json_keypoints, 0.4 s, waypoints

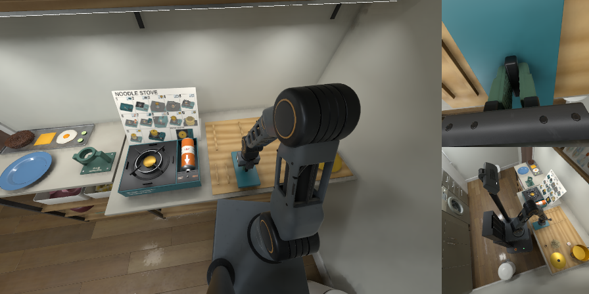R 361 72 53, 0 0 -100, 21 -98 0, 14. Base. Camera 11 171 715, 57 4 -82, 7 -100 0
{"arm": {"points": [361.2, 71.6, 172.5, 357.9, 88.2, 52.5, 364.8, 55.4, 52.5]}, "base": [0.0, 0.0, 0.000]}

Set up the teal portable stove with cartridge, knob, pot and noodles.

{"arm": {"points": [362.2, 77.7, 190.4, 360.3, 87.8, 70.4, 364.4, 68.2, 70.4]}}
